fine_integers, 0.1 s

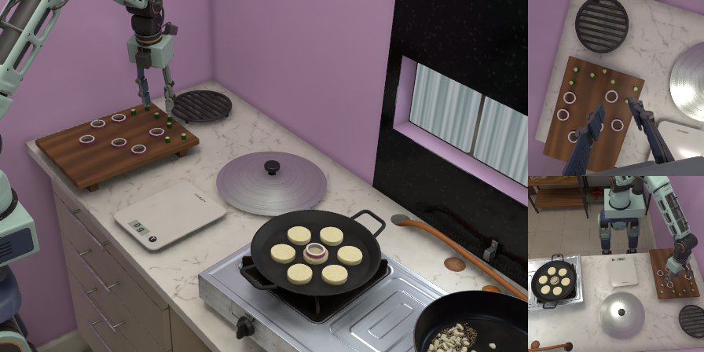R 573 260 159, 10 8 -99, 56 -83 -1, 53. Base. Camera -231 -1235 1101, 50 65 -57, 80 -60 2
57282,25963,15937,-29555,-9006,-1830,5255,0,0,0

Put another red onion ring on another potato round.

57384,27540,12547,-29379,-9442,-1984,5258,-8,8,0
